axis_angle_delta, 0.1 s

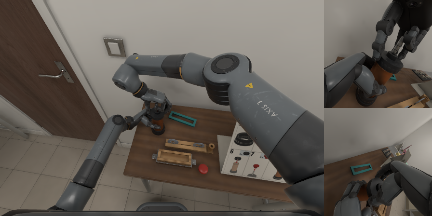R 522 18 161, -17 -7 -98, 13 -99 5, 56, tips 17 5 124, 26 76 125, 6 80 124, -14 43 57. L 515 13 82, -15 -89 -43, -98 18 -2, 42, tips 17 -13 123, 26 -70 125, 6 -74 124, -14 -43 56. Base. Head 0 53. Camera 124 0 698, 61 0 -79, 0 -100 0

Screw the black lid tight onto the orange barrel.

right position: -0.3 -0.3 0.0; rotation: 0.00 0.00 -1.00 27.0; gripper: 4.1; thumb: 0.2 1.9 -0.1; index: -0.1 -1.1 -0.2; middle: 0.0 -0.9 -0.1; ring: 0.0 0.0 0.0
left position: 0.0 0.0 -0.1; rotation: -0.94 -0.29 0.20 0.1; gripper: 2.7; thumb: 0.3 -3.9 -1.1; index: -0.1 1.9 -0.5; middle: 0.0 2.1 -0.7; ring: 0.0 0.0 0.0
base: 0.0 0.0 0.0
